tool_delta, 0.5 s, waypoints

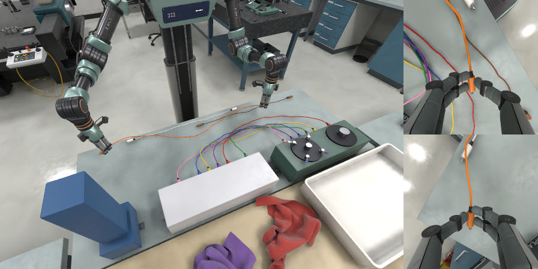R -445 626 462, 0 100 0, 88 0 -48, 5, tips 0 -12 144, 12 9 146, -12 11 146. L 315 651 760, 0 100 1, 34 -1 94, 6, tips 0 13 145, 12 -9 146, -12 -9 146. Base. Camera 1571, -2 76 65, 100 3 0

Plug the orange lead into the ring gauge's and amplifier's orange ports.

R536572494500501424495t500526485i500479489m500478489 L493483474500500572494t500482492i500514494m500514494 B500500500
